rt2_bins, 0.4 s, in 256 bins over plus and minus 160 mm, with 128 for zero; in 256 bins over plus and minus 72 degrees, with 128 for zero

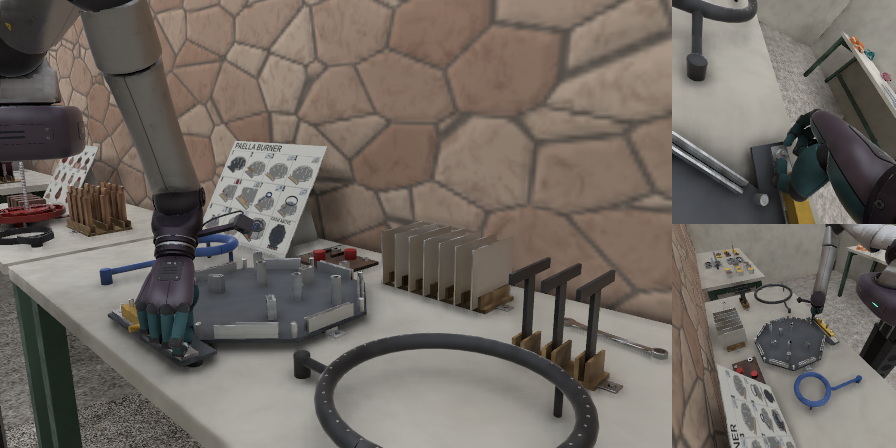R 254 -269 842, 0 0 -100, -37 -93 0, 10, tips 18 29 107, 17 64 108, 6 43 74, -10 40 66, -22 39 59. Base. Camera 157 -1024 1189, 41 89 -22, 91 -42 -2

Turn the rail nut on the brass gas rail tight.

0 128 128 128 128 128 128 250 128 132 128 129 122 128 128 128 128 128 128 128 128 128 128 128 128 128
